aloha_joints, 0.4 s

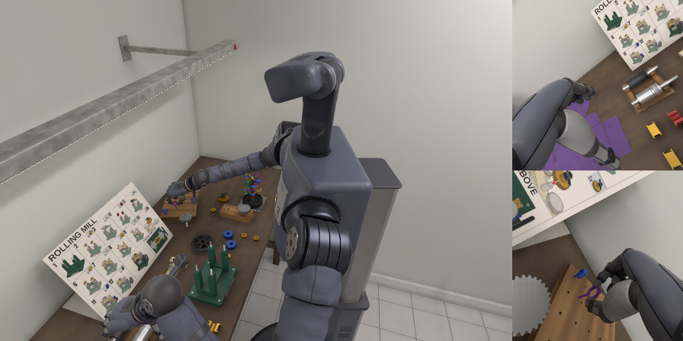R joints 8 50 -23 86 14 -33 25, 559 -463 86, 23 -29 -93, 97 9 21, 9, tips 15 29 124, 15 62 126, 7 43 68, -10 41 61, -21 41 55. L joints 16 42 -10 131 43 -92 19, 455 240 289, 0 0 -100, -95 30 0, 96, tips 15 12 123, 21 -106 124, 4 -106 125, -13 -107 122, -28 -104 102. Torso joints 843. Base. Camera 190 622 981, -1 -84 -55, -100 0 1
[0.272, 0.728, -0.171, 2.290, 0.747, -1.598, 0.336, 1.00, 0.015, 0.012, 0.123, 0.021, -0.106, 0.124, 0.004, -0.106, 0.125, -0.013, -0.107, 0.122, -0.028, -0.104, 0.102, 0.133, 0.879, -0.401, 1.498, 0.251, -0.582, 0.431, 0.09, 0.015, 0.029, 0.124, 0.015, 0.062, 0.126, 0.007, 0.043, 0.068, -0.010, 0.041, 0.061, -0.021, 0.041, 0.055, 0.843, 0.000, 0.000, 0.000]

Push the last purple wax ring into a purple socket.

[0.272, 0.728, -0.171, 2.290, 0.747, -1.598, 0.336, 1.00, 0.015, 0.012, 0.123, 0.021, -0.106, 0.124, 0.004, -0.106, 0.125, -0.013, -0.107, 0.122, -0.028, -0.104, 0.102, 0.055, 0.953, -0.291, 1.626, 0.333, -0.840, 0.566, 0.00, 0.016, 0.035, 0.123, 0.016, 0.056, 0.124, 0.007, 0.043, 0.066, -0.010, 0.041, 0.060, -0.021, 0.040, 0.054, 0.843, 0.000, 0.000, 0.000]
